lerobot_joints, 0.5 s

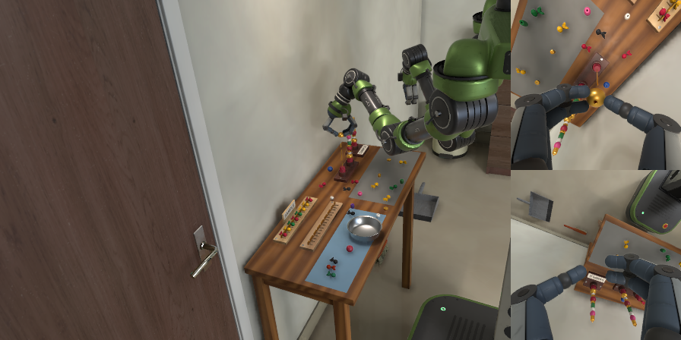R joints 34 14 129 -16 -105 -164, 421 -489 1028, 0 0 -100, -51 86 0, 24, tips 0 -21 129, 12 20 130, -12 20 131. L joints -44 48 64 -39 -99 -113, 597 -183 999, 0 0 -100, 83 56 0, 18, tips 0 19 129, 12 -16 131, -12 -16 131. Torso joints 615. Base. Camera -116 1335 1880, 52 -68 -51, -83 -53 -15
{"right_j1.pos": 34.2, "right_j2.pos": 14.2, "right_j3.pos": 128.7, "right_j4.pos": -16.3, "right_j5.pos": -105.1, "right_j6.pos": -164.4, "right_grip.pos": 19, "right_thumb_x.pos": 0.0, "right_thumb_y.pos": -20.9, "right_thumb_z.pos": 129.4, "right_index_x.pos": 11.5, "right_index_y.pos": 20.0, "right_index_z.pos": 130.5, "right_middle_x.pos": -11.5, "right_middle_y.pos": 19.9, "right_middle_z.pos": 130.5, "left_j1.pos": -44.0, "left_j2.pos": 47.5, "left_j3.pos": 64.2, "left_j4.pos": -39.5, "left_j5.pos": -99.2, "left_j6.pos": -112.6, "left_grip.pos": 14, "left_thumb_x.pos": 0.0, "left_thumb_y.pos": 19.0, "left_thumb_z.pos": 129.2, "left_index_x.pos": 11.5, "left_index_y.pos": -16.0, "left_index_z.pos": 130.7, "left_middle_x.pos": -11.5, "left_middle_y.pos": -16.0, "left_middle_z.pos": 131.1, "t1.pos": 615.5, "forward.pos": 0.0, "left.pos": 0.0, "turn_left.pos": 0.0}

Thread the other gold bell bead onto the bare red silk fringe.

{"right_j1.pos": 34.2, "right_j2.pos": 14.2, "right_j3.pos": 128.7, "right_j4.pos": -16.3, "right_j5.pos": -105.1, "right_j6.pos": -164.4, "right_grip.pos": 19, "right_thumb_x.pos": 0.0, "right_thumb_y.pos": -20.8, "right_thumb_z.pos": 129.5, "right_index_x.pos": 11.5, "right_index_y.pos": 19.9, "right_index_z.pos": 130.6, "right_middle_x.pos": -11.5, "right_middle_y.pos": 20.4, "right_middle_z.pos": 130.5, "left_j1.pos": -43.8, "left_j2.pos": 46.2, "left_j3.pos": 63.3, "left_j4.pos": -39.2, "left_j5.pos": -97.2, "left_j6.pos": -111.3, "left_grip.pos": 2, "left_thumb_x.pos": 0.0, "left_thumb_y.pos": 16.4, "left_thumb_z.pos": 128.3, "left_index_x.pos": 11.5, "left_index_y.pos": -13.4, "left_index_z.pos": 129.5, "left_middle_x.pos": -11.5, "left_middle_y.pos": -13.7, "left_middle_z.pos": 130.1, "t1.pos": 615.5, "forward.pos": -0.2, "left.pos": 0.1, "turn_left.pos": 0.0}
